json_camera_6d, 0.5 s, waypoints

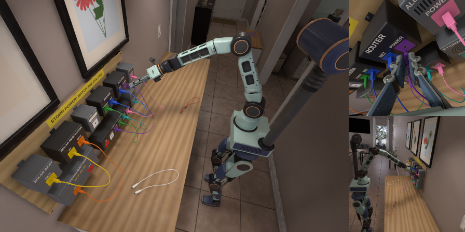R -246 -188 1027, -88 42 21, 15 -17 97, 10. Base. Camera 992, 7 -70 -71
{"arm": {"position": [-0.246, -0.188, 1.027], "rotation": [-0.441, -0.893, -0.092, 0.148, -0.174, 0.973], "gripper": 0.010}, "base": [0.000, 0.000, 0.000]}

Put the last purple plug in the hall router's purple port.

{"arm": {"position": [-0.261, -0.191, 1.029], "rotation": [-0.437, -0.896, -0.084, 0.165, -0.171, 0.971], "gripper": 0.000}, "base": [0.000, 0.000, 0.000]}
